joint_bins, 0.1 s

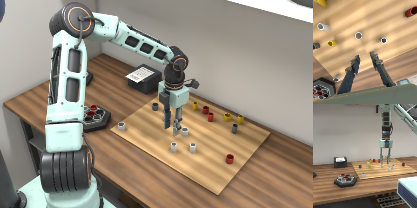R joints -47 43 -57 106 43 57 -17, 503 44 91, -1 0 -100, -20 -98 0, 39. Torso joints 297. Base. Camera -261 -518 907, 61 51 -60, 65 -76 1

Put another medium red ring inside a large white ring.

141 131 130 122 127 131 123 72 128 128 128 128
